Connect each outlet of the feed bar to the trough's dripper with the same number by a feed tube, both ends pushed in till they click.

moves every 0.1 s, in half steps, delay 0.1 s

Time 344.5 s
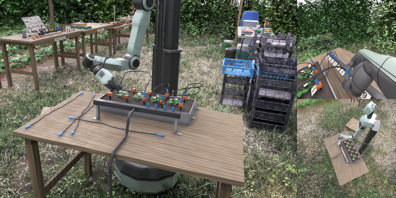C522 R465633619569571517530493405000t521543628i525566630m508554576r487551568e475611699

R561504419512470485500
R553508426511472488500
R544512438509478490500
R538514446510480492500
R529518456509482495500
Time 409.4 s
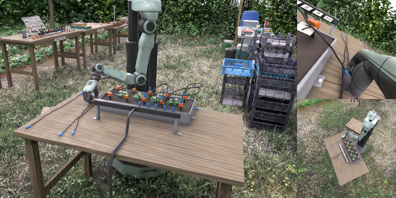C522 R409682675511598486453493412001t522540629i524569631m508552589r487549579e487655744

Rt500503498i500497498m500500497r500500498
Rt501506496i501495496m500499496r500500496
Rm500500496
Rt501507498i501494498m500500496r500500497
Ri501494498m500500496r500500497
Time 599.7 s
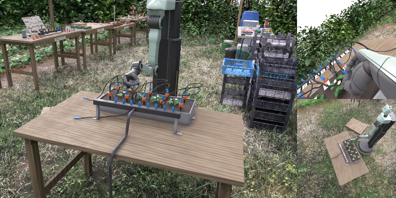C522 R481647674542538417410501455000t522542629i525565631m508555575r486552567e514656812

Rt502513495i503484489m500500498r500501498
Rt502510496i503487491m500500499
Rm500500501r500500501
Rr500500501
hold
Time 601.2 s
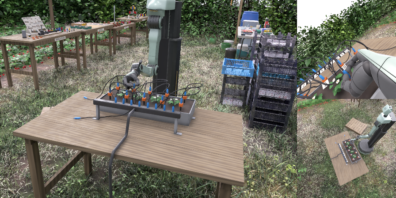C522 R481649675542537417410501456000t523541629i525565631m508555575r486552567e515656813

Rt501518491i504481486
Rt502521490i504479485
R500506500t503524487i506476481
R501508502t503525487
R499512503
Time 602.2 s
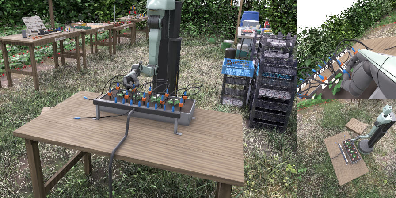C522 R480650675541537417410500456000t524542629i525566631m508554576r486551568e515656814

R503530503t502525485i505476483
hold
hold
hold
R502514499
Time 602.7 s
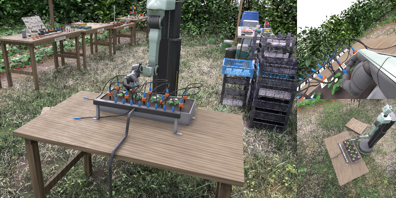C522 R480651675541537417410500456000t525542629i525566631m508554576r486551568e515656814

R500506500
R499496498
R497488499
hold
R497490499
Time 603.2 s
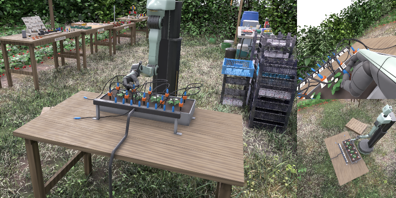C522 R480651675542538417410501455000t523542629i525566631m508554576r486551568e515656814

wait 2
R497498499
R499504498
R499510496
R500514494
R497514499
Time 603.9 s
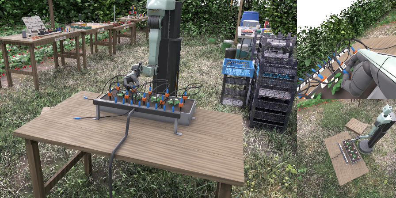C522 R480651675542537417410501456000t524542629i525565631m508554576r486551568e515656814

R495514504
R496512501
R497510499502500499500
R499506498
R499500498t501520489i503481488
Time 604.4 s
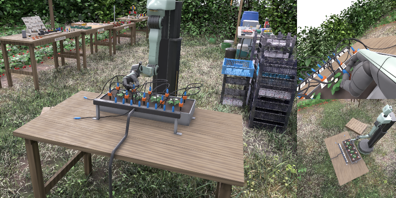C522 R480651675542537417410501456000t524542629i525565631m508554576r486551568e515656814

R499498498t500507497i501493497
R499496498t500499500i500499500
Ri500501500
R499498498
R498498501t501500499i500501499
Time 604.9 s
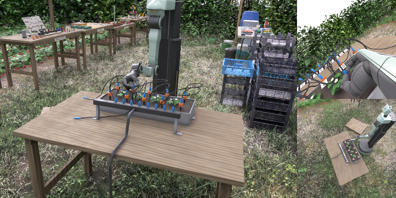C522 R480650675542537417410501456001t523540630i525566632m508554576r486551568e515656814

R498498505t501498499i500503499
R494496513t501494500i499509499m500499504r500499503
R488494521t499499500i499504500m500499507r500498506
R483488531t499498500i499504500m500499508r500497507
R480482539t498497500i499504500m500500507r500499506
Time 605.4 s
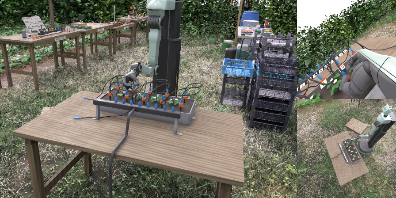C522 R479649678542537417410501456008t524536629i524574631m508553580r486550571e516656815

R482474540t499498500i499504500m500500506r500499505
R485470535t499500500r500500504
R490480520t500502500m500500502
Rm500500501
hold
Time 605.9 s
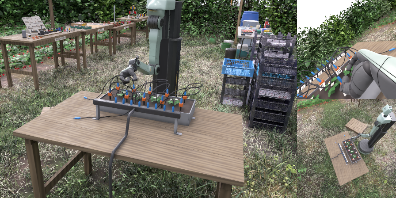C522 R474643687542537417410501456011t522535629i523577631m508552588r486548579e517656819

hold
R492480503504500505500
R482458510508498512500
R468448518514498516500
R454450525519498517500
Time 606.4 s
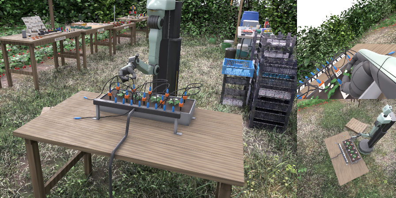C522 R473640688541540418410499455010t523536629i523577631m508552589r486548579e516656817

R435460531524498519500
R416472534527498522500
R404494529531498523500
R397514521533498520500
R393530514532498518500
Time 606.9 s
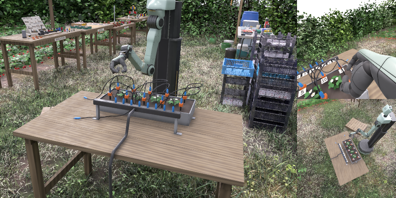C522 R452631697531566432412492452010t523536629i523577631m508552589r486548579e503654803

R393540510534498518500
R397544509534498518500
R399548508534498518500
R399550508532498518500
R401552507532498518500
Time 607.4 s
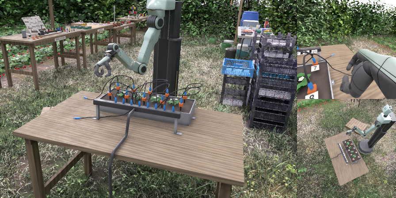C522 R422643701520588457415494447010t523536629i523577631m508552589r486548579e486647792

R407552507530498519500
R414550509528498518500
R425546509525498517500
R435544508521498518500
R447542506519498517500
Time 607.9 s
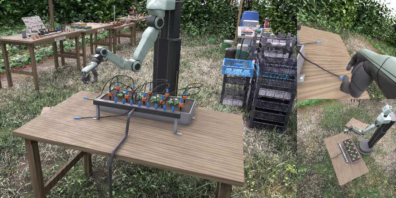C522 R397658705507598484418497443010t523536629i523577631m508552589r486548579e475639785

R459538504515498514500
R471536502508498512500
R481532500505498509500
R494520500
hold
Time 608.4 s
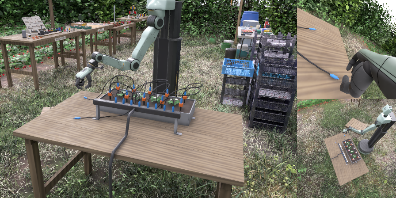C522 R385668707497600497420495441010t523536629i523577631m508552589r486549579e472637783

R502500499
hold
R501504497
R507520489
R514540480500498500500
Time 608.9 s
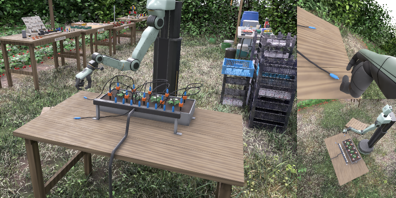C522 R385669707496600497420495441010t523536629i523577631m508552589r486549579e472638783

R517554477
R515556478498498501500
R510546486
R505532496
R501518502
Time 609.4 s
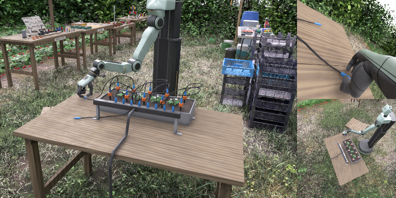C522 R389682701496600496421495439010t523536629i523577631m508552589r486549579e475639783

R501512502
R500506500
hold
Ri500498500
Rt500503500i501495500
Ri501495500
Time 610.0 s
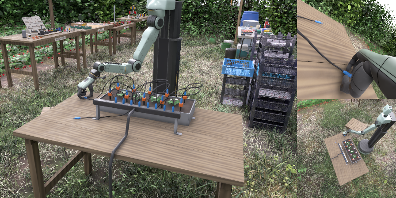C522 R389685702496600496421494439009t522536628i523576631m508552589r486548579e476639783

Rt500503500i501495500
Ri501495500
Rt500502501i500495500
Ri500495500
Rt500500501i500498500
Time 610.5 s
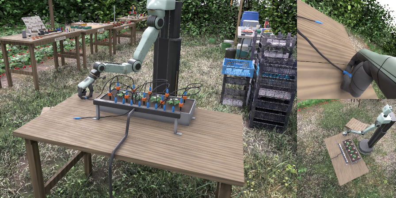C522 R389685701496600496421494439002t522540628i525569631m508552589r486549579e476639783

Rt500501499i500498499
Rt500504497i501496497m500500497r500500497
Rt500507497i501494496m500500496
Rm500500496r500500496
Rt501507498i501493497m500500496r500500497
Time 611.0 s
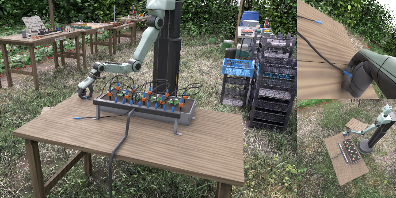C522 R389685701496600496421494439000t522541627i525567630m508552586r486549576e476639783

Rm500500496r500500497
Rm500500496r500501497
Rt501505498i501495498m500500498r500500498
R500500500t500502499i500498499m500500501r500500501
R498496501t500499500i500501500m500500503
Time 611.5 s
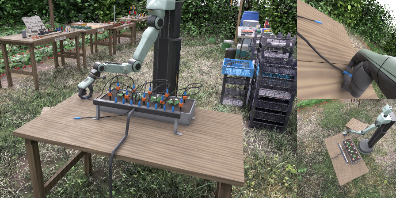C522 R389685701496600496421494439000t522541628i525566630m508552580r486549572e476639783

R497496503m500500502
R495498504t500499500i500501500
R497502503
R500504500t500497499i499503499
Rt500493500i499509499m500500502r500500502
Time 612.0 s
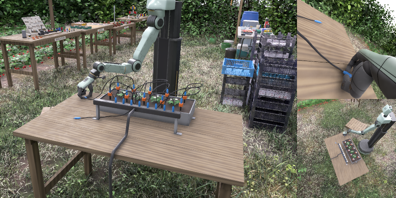C522 R388685702496600496421494439002t522539628i525569630m508552583r486549574e476639783

R500502500t501493502i499509500m500500503r500499504
Rt500500502i500498501m499500506r500499506
Rt500503501i500496501r500500504
Rt500504500i501496500
Rt500504500i501495500
